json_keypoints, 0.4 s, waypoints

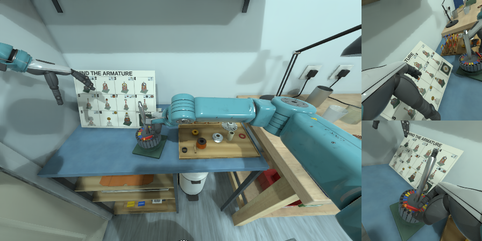R 522 23 930, -6 38 -92, 99 13 -1, 4, tips 15 33 124, 16 61 126, 6 43 73. L 666 290 1067, -5 -14 -99, -68 73 -7, 96, tips 15 12 123, 21 -106 124, 4 -106 125. Base. Head -12 42. Camera 177 -17 1303, 73 -15 -67, -21 -98 0
{"right": {"points": [529.8, -22.3, 1041.3, 510.4, 21.5, 930.6, 534.3, 24.7, 930.3], "thumb": [15.2, 33.1, 124.2], "index": [15.7, 60.7, 125.7], "middle": [6.3, 43.5, 72.5]}, "left": {"points": [672.5, 306.8, 1185.2, 626.6, 332.0, 1062.6, 705.7, 247.5, 1070.5], "thumb": [15.2, 12.0, 123.1], "index": [21.2, -105.7, 124.2], "middle": [4.1, -106.2, 125.3]}, "base": [0.0, 0.0, 0.000], "head": [-0.209, 0.734]}

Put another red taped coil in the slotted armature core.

{"right": {"points": [535.4, -56.1, 1063.6, 516.9, -11.8, 952.9, 541.1, -8.7, 952.8], "thumb": [15.2, 33.3, 124.3], "index": [15.3, 60.0, 125.8], "middle": [6.3, 43.5, 74.2]}, "left": {"points": [672.5, 306.7, 1185.2, 626.6, 331.9, 1062.7, 705.7, 247.4, 1070.6]}, "base": [0.0, -0.1, 0.000]}
